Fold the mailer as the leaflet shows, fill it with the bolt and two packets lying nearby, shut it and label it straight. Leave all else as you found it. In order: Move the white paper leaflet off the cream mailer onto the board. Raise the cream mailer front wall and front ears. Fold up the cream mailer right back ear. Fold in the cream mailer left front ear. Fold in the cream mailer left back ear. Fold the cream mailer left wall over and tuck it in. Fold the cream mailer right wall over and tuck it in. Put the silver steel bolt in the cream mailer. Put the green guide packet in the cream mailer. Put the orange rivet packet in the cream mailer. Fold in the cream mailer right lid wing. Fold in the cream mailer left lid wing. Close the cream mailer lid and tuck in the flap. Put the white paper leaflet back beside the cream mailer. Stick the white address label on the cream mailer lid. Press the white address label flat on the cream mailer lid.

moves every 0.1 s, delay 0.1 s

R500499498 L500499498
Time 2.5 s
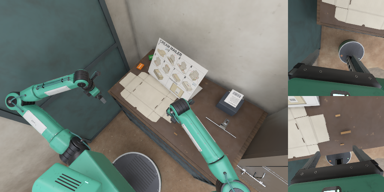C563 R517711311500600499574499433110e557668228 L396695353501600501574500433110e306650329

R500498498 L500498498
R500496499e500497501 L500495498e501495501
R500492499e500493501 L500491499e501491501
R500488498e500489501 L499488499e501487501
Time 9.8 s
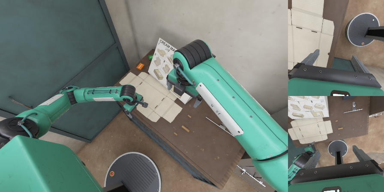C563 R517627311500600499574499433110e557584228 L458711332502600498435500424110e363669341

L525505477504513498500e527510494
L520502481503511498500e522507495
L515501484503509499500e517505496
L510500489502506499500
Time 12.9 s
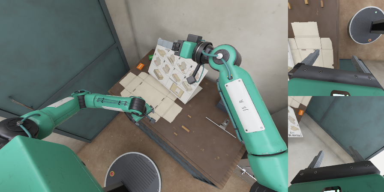C563 R506596357433522571436435459086e559606228 L470714320505600504420507441110e378675337

R540484524486523538500
R544486522487523539497
R547491519488523540500
R550495516489522540500
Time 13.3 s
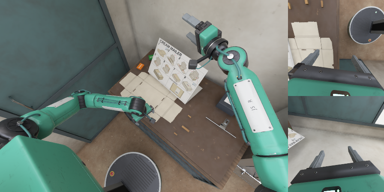C563 R523591366451505587471405489080e560605226 L470714320505600504420507441110e378674338

R553500513490522540500
R556504509491522541495
R556509505492522541500
R557514502493522541497
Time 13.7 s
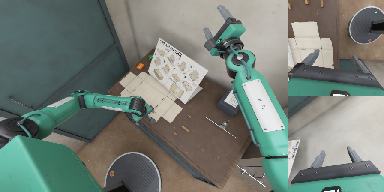C563 R550591373487497599541409502075e561598224 L470714320505600504420507441110e378674337

R556518498494522541500
R554523494495523541497
R552527490497524541500
R550531486498524540497
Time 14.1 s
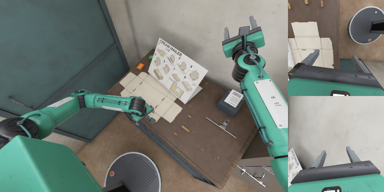C563 R576601371521506597586451485069e560590223 L470714320505600504420507441110e378674337

R548535481498525539500
R544538477499527539500e498499504
R539540473500528538500e499504504
R534542470500529537494e500511503
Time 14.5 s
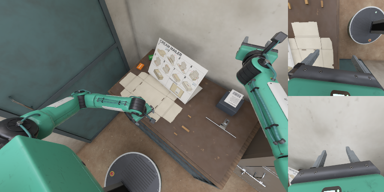C563 R595615364545525586589500454066e560589223 L470714320505600504420507441110e378674337

R530544466501531536500e500513502
R524544463501532535500
R518544460500533533500
R512543458500534532495
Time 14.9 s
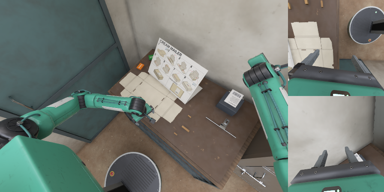C563 R609637347558556559538545419060e561594222 L470714320505600504420507441110e378674337

R506542455500536530500e500514503
R501540454498537529496e498510503
R494537453497538527500
R488534452495539526497
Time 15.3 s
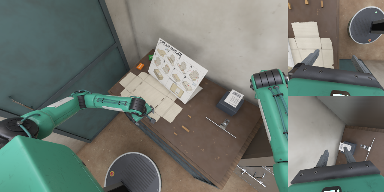C563 R611656327549583527468547418051e562600221 L470714320505600504420507441110e378674337

R483529452493539524500
R478525452491540523497e498511502
R474520453489541521500e498509504
R473513457487538518500e497510503
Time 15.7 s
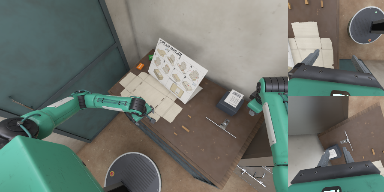C563 R603669307521598496414517453045e563606220 L470714320505600504420507441110e378674337

R482506474491523511500e497507504
R493501491
hold
R499498500500500500500
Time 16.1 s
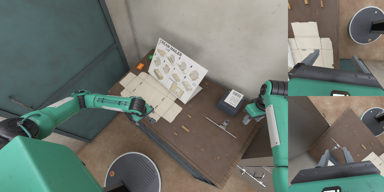C563 R597672298504598482402500478045e563608219 L470714320505600504420507441110e378675337

B500500501
B504503508
R499499499 B511509521
B518515535
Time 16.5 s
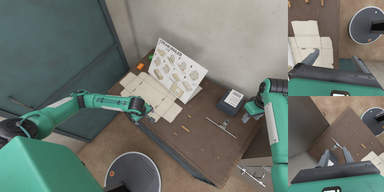C563 R595672302504598483403500476045e562608222 L469713321505600504421507439110e376674338

B524521548
B529526559
B533529566
B534530570
